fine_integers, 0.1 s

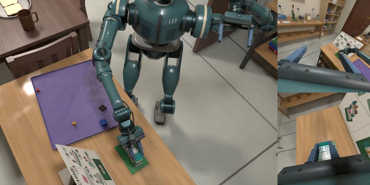R 726 -22 104, 50 43 -76, 65 -76 -1, 30. L 325 312 466, 93 -5 -36, -4 -100 2, 110. Base. Camera 1192 -32 1264, -57 -2 -82, -12 99 6
72641,-2210,10364,-25670,-9388,-9537,3041,32460,31167,46638,25580,-383,17565,11000,0,0,0

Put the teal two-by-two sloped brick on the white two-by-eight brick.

72548,-2229,9718,-25720,-9416,-9480,0,32732,31198,46566,25606,-381,17528,11000,-12,10,-2
